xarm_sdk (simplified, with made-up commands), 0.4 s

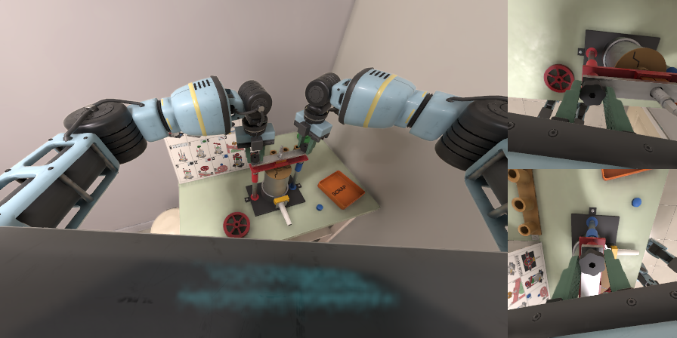R 544 -157 267, 0 0 -100, -81 -59 0, 32. L 480 20 269, 0 -1 -100, 21 -98 1, 32. Base. Camera 85 4 688, 64 3 -77, 5 -100 0
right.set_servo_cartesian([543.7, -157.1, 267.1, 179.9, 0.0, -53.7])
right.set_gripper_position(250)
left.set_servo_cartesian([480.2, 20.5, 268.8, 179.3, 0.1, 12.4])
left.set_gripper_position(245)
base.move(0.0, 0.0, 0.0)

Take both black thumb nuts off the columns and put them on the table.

right.set_servo_cartesian([543.7, -157.1, 266.6, 180.2, 0.1, -1.4])
right.set_gripper_position(2)
left.set_servo_cartesian([480.5, 20.5, 267.8, 180.0, 0.4, 64.5])
left.set_gripper_position(3)
base.move(-0.1, 0.0, 0.0)
